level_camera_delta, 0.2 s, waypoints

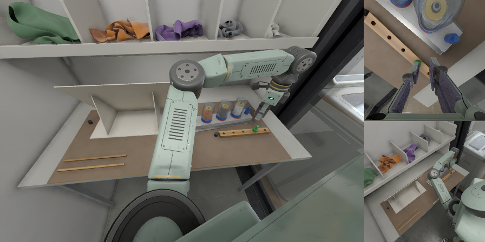R 364 397 408, 0 100 1, 63 -1 78, 22. Base. Head -24 47. Camera 1307, 0 73 68, 100 0 0

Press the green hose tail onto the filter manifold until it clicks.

R501509477499511501500 B500500500
